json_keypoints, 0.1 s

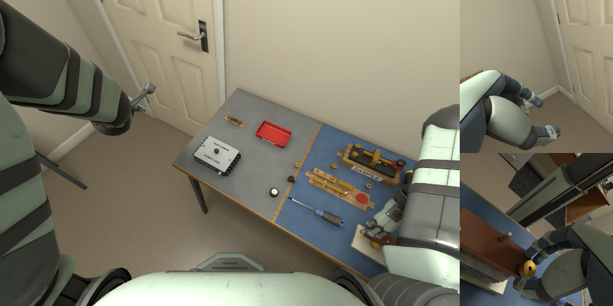R 259 -452 85, 0 0 -100, -66 75 -1, 28, tips 13 19 105, 20 59 106, 5 60 105, -8 34 56. L 540 260 330, 53 -19 -83, -56 -81 -18, 18, tips 13 -18 105, 13 -61 106, 6 -37 62, -9 -34 55. Base. Head 0 58. Camera 122 -3 746, 53 0 -85, 0 -100 0
{"right": {"points": [258.8, -451.9, 205.4, 275.1, -470.1, 85.6, 243.8, -434.3, 85.3], "thumb": [12.7, 19.2, 104.5], "index": [20.3, 59.2, 105.5], "middle": [5.2, 59.6, 105.2], "ring": [-8.1, 33.8, 55.5]}, "left": {"points": [476.4, 282.7, 429.7, 529.1, 245.2, 326.8, 550.4, 275.7, 333.6], "thumb": [12.8, -18.3, 104.5], "index": [12.6, -60.6, 105.5], "middle": [5.5, -36.9, 61.9], "ring": [-8.5, -33.9, 55.3]}, "base": [0.0, 0.0, 0.000], "head": [0.001, 1.013]}

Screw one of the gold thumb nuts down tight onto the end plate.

{"right": {"points": [259.5, -449.4, 205.0, 273.3, -465.2, 85.2, 247.0, -434.9, 84.9], "thumb": [12.7, 23.7, 104.5], "index": [20.3, 54.2, 105.5], "middle": [5.2, 55.6, 105.2], "ring": [-8.1, 33.9, 55.0]}, "left": {"points": [477.2, 283.9, 429.0, 529.7, 246.1, 326.2, 551.2, 276.8, 332.9], "thumb": [12.6, -18.5, 104.7], "index": [12.3, -61.1, 105.4], "middle": [5.5, -37.0, 62.1], "ring": [-8.5, -33.9, 55.4]}, "head": [-0.002, 1.011]}
